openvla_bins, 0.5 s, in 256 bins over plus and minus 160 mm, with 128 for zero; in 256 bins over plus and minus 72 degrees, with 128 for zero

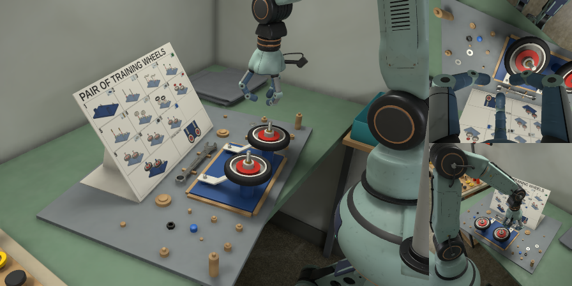R 136 -115 1059, -1 85 53, -57 43 -70, 35, tips 0 -27 133, 21 12 133, -22 13 133. Base. Camera 644, 0 -85 -53

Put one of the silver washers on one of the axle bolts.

141 104 174 128 133 131 57 128 130 128 127 128 128 129 128 128 128 128 128
